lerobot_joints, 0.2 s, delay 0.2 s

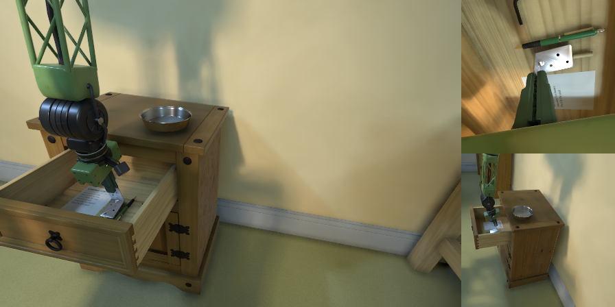R joints -3 56 129 2 -19 90, 720 26 528, 24 0 -97, -97 0 -24, 1. Torso joints 496. Base. Camera 278 -343 944, 87 10 -48, 16 -98 8
{"j1.pos": -2.6, "j2.pos": 55.9, "j3.pos": 129.3, "j4.pos": 2.3, "j5.pos": -19.2, "j6.pos": 90.4, "grip.pos": 1, "t1.pos": 496.3, "forward.pos": 0.0, "left.pos": 0.0, "turn_left.pos": 0.0}

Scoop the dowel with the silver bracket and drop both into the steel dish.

{"j1.pos": -2.6, "j2.pos": 56.1, "j3.pos": 133.7, "j4.pos": 1.1, "j5.pos": -22.3, "j6.pos": 91.7, "grip.pos": 0, "t1.pos": 496.3, "forward.pos": 0.0, "left.pos": -0.2, "turn_left.pos": 0.0}
